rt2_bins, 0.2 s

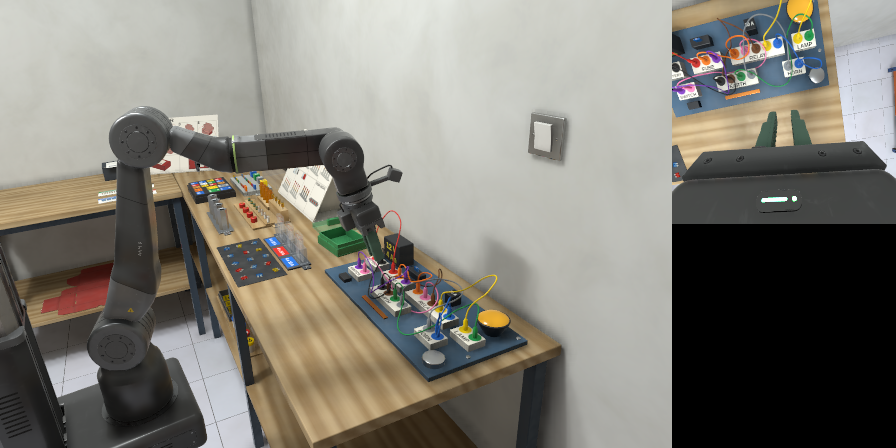R 554 -243 1039, 27 -6 -96, -22 -98 0, 20. Base. Camera 52 -1012 1483, 44 81 -38, 87 -49 -6

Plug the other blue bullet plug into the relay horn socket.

0 115 124 141 131 141 143 209 128 128 128
